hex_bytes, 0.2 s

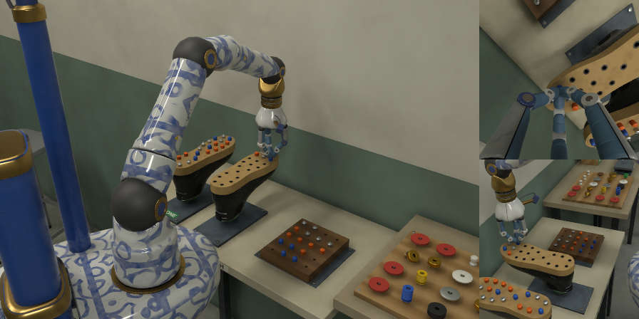R 76 676 1316, -1 100 -1, -95 0 31, 0, tips 0 -8 147, 7 4 147, -7 4 147. Base. Camera 862, -1 47 88, 100 2 0

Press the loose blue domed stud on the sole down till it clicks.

7FE801888800800800FF68008108007F47EE7F88107F77FE800800800
